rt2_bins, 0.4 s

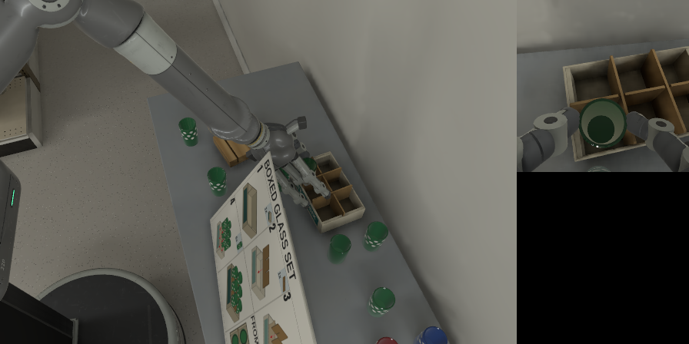R 746 207 86, 64 -3 -77, -5 -100 0, 42, tips 0 -34 176, 30 96 176, 0 31 178, -30 95 176. Camera 538 -346 964, 9 53 -84, 98 -18 -2

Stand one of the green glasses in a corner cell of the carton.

0 128 128 128 128 128 128 172 128 125 128 128 132 126 128 131 128 128 132 126
